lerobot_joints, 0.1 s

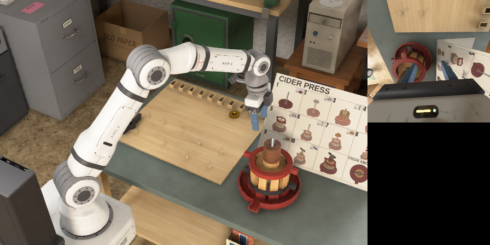R joints 30 35 79 -6 63 60, 595 -330 203, 0 -11 -99, 100 6 0, 63. Torso joints 447. Base. Camera -603 -826 1303, 63 42 -65, 52 -85 -5
{"j1.pos": 29.8, "j2.pos": 35.4, "j3.pos": 78.8, "j4.pos": -6.1, "j5.pos": 62.7, "j6.pos": 59.6, "grip.pos": 57, "t1.pos": 447.2, "forward.pos": 0.0, "left.pos": 0.0, "turn_left.pos": 0.0}

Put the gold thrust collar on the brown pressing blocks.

{"j1.pos": 26.5, "j2.pos": 36.6, "j3.pos": 79.5, "j4.pos": -7.4, "j5.pos": 58.9, "j6.pos": 54.3, "grip.pos": 57, "t1.pos": 447.2, "forward.pos": 0.1, "left.pos": -0.1, "turn_left.pos": 0.0}
